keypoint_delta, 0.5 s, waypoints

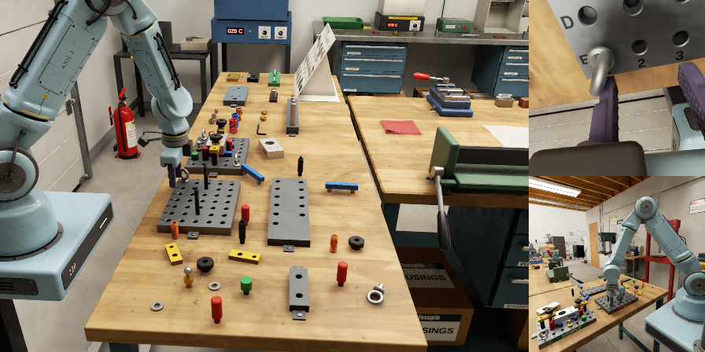R -223 559 1108, 0 100 0, -7 0 -100, 47. Base. Camera 600, 1 45 89, 100 -2 0

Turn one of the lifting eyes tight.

R526501515500500501501500501
